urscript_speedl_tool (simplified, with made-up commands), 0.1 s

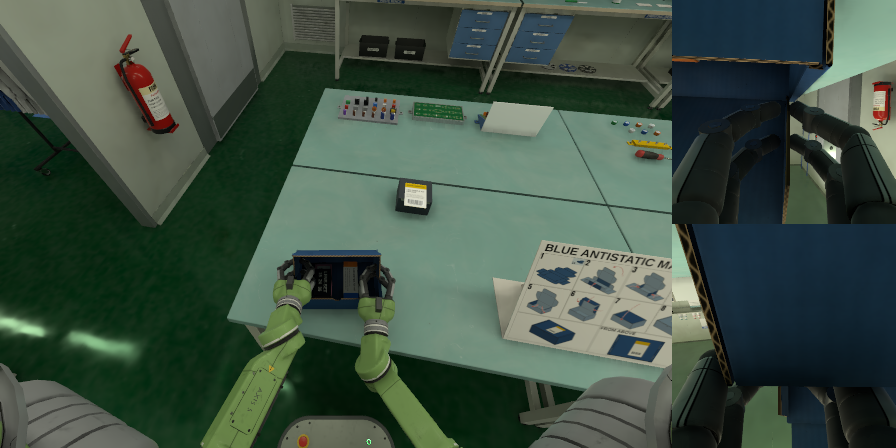R 112 723 403, 9 1 100, -100 -4 9, 0, tips 20 -6 142, 18 3 142, -18 5 143, -18 -7 145. L -106 720 412, 2 42 91, -100 3 1, 7, tips 19 12 147, 18 -11 146, -18 -11 146, -18 11 147. Base. Head 0 52. Camera 1660, 0 78 62, 100 0 0

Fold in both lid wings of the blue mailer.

right: speedl(in_tool([0.000, 0.000, 0.000, 0.00, 0.00, 0.00]), a=5)
right: rq_move(255)
right: set_thumb([0.000, 0.000, 0.000])
right: set_index([0.000, 0.000, 0.000])
right: set_middle([0.000, 0.000, 0.000])
right: set_ring([0.000, 0.000, 0.000])
left: speedl(in_tool([0.000, 0.000, 0.000, 0.00, 0.00, 0.00]), a=5)
left: rq_move(216)
left: set_thumb([0.000, 0.015, 0.005])
left: set_index([0.000, 0.000, 0.000])
left: set_middle([0.000, 0.000, 0.000])
left: set_ring([0.000, 0.014, 0.002])
set_base([0.000, 0.000, 0.00])
set_head([0.00, 0.00])
